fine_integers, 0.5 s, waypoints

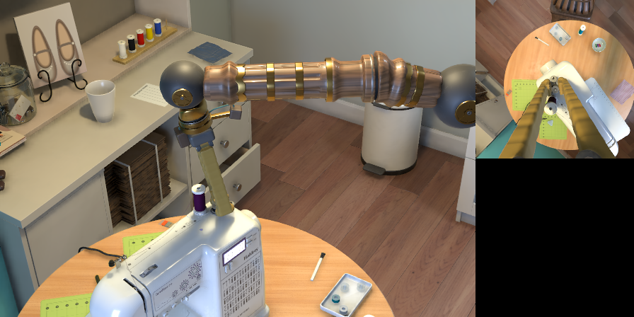R 1035 -13 344, -19 -7 -98, -33 94 0, 20. Camera 930 1357 1454, 4 -81 -59, -100 -3 -3
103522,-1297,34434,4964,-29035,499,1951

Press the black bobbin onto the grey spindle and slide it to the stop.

102329,-1683,34092,4966,-28944,484,1496
